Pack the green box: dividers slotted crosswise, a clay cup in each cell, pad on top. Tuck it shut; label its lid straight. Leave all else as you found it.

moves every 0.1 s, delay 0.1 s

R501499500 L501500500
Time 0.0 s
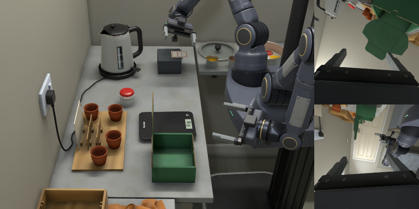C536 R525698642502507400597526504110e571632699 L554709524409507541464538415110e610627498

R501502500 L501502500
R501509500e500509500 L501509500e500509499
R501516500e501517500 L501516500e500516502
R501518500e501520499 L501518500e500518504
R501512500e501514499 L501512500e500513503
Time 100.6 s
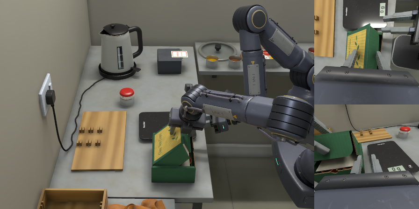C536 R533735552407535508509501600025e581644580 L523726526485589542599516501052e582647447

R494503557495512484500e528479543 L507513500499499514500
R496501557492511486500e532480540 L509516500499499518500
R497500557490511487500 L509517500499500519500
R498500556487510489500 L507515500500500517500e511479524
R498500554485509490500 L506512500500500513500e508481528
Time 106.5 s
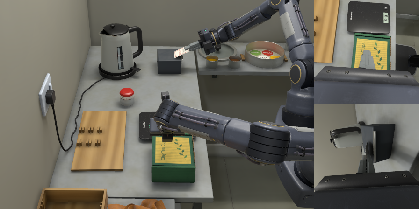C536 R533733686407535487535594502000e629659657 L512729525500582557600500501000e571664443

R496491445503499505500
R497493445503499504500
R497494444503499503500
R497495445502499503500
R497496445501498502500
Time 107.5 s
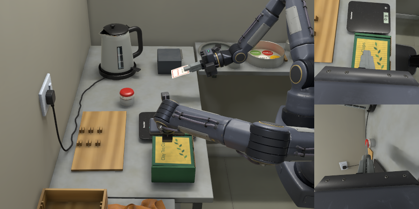C536 R530728630405529486528596510000e630647649 L512729525500582557600500501000e571664443

R497500444
R497500445499499499500
R497500444
R497500446499500498500
R497501446
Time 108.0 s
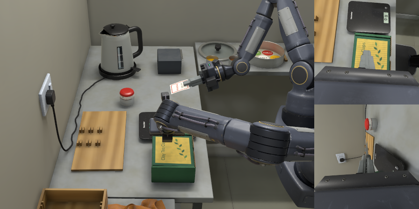C536 R529728601406530485528595509000e617647644 L512729525499582557600500501000e571664443

R497500445499500499500
R497500444498500499500
R497500445498501499500
R496500447
R496500446499501500500
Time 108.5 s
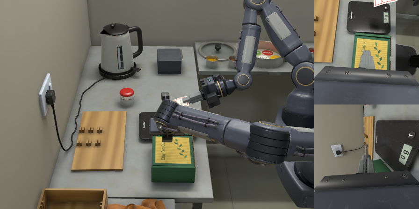C536 R527729573406531485531595507000e596651633 L512729525499582557600500501000e571664443

R495500444498501500500
R495500445498502500500
R494499445498502501500
R494498446499502502500
R494499448499503502500
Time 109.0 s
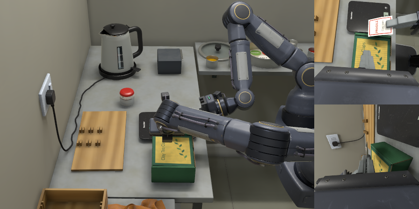C536 R524729545406531487530595503000e576658613 L512729525499582557600500501000e571664443

R495501449499503502500
R495505455499502502500
R497512470499501502500
R499517489e490521487
R501514499
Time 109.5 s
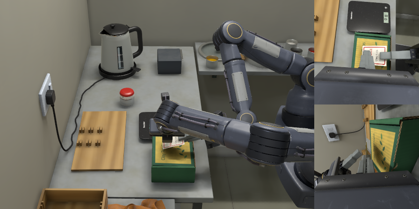C536 R522733523404527490527596501000e566666590 L512729525500582557600500501000e571664443

hold
hold
hold
hold
hold
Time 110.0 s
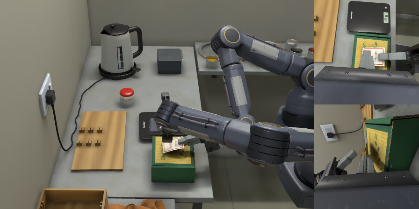C536 R522735523404527490527596501000e564670589 L512729525499582557600500501000e571664443

R501499502
hold
R501499502
hold
hold
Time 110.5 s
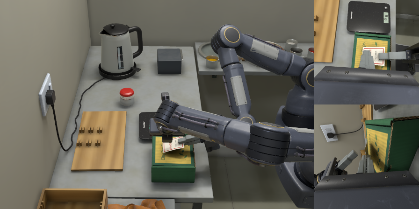C536 R522735524404527490527596501000e565670589 L512729525500582557600500501000e571664443

hold
R501503500500501502500 L501508501501500500500
R502507499500501503500 L501517502
R502510498500501503500 L501522501
R502508499500501503500 L501520502500500501500
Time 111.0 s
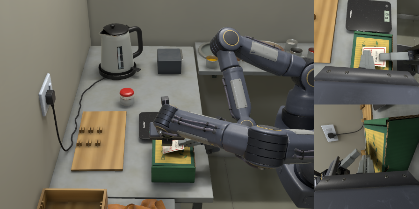C536 R522737523404525491525597500000e564672588 L512734525500582558600500501000e571666443

R502505500500500503500 L501517501
L501512501
L501509501
L501507501
L501505500
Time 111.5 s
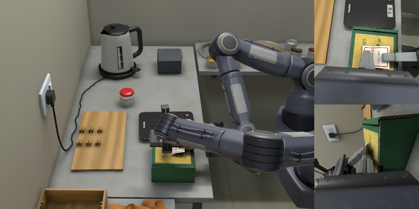C536 R522739523403522491522598500000e563675585 L512741525499582558600500501000e569670443

L501504500
hold
hold
R501497500500500500513
R501495500
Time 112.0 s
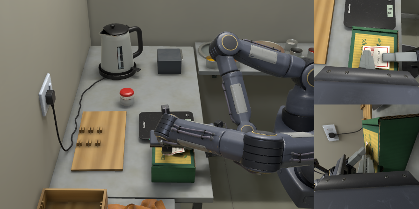C536 R522739523403522491522598501000e563675585 L512741525499581558600500501000e569670442

R501495501
hold
hold
hold
hold
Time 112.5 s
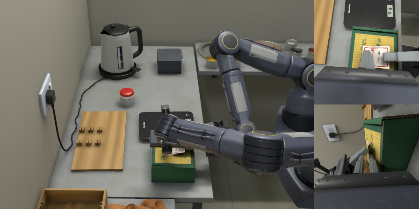C536 R522738523403522491522598501013e563674586 L512741525499581558600500501000e569670442

R503499501
R512499501
R521498504
R524492516
R520486529500501500527 L502503500
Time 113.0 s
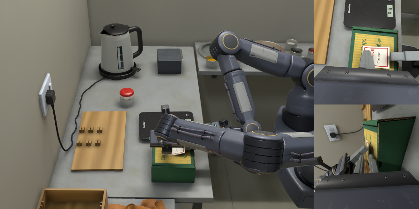C536 R528738525403522491522598501013e563674585 L512741525499581558600500501000e569670442

R512480541 L505498500e501501497
R504476546 L509494500
R499474548 L514495501
R497475546 L516499501
R497479538 L513505500
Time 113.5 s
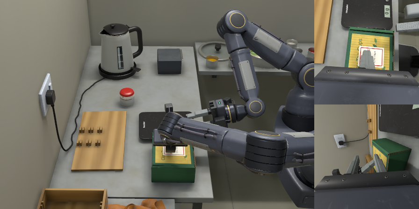C536 R531727546403522492522598500040e570661602 L515740526499582558600500501000e570669441

R497485527 L507507500
R499492514
L502503500
L505498500
L510494500
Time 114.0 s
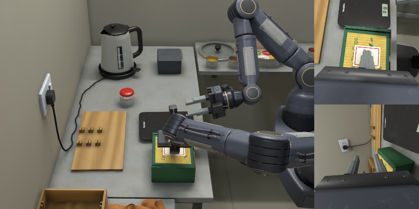C536 R529722555403522492522597500040e580653614 L518741526499582558600501501000e571668440

L515495500
L516500500
L512505500
L507507501
L503505500
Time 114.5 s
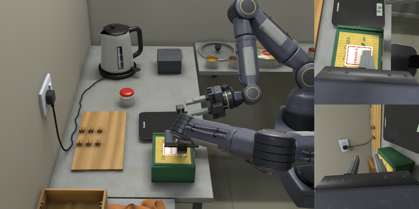C536 R529722555403522492522598500040e580653614 L524741526499582558600500501000e574665438

hold
L502504500
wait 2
L502494500
L503482498500500499540
L506469490500500500500
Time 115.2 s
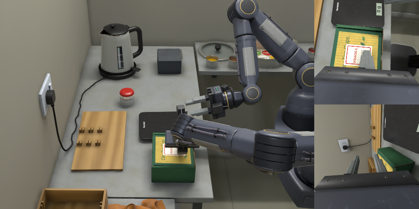C536 R529722555403522492522597500040e580653614 L524740525499582558600500501000e574665438

L510464478
L512465471
L512467469
L511475475
L509483483
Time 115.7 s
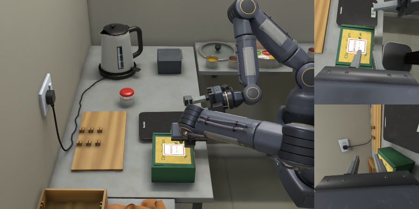C536 R529722555403522492522598500040e580653614 L529723513499582558600501501035e587655432

L505491492
L502497497
hold
R501499501
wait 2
L501499501
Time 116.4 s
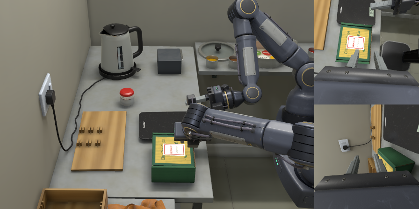C536 R529722555403522492522598500040e580653614 L530720510499582558600500501040e592653430

L501499502
hold
hold
L501499500
hold
hold
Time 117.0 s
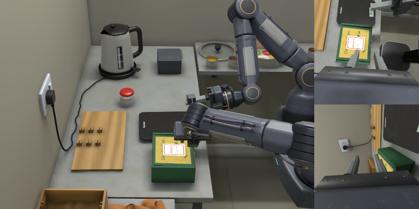C536 R529722555403522492522598500040e580653614 L530720510499582558600500501040e591653430

hold
hold
hold
hold
hold
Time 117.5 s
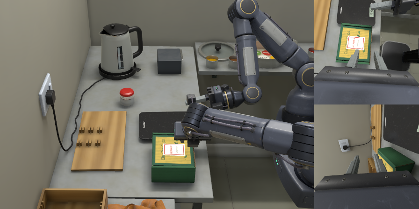C536 R529722555403522492522598500040e580653614 L530720510499582558600500501040e591653430

done
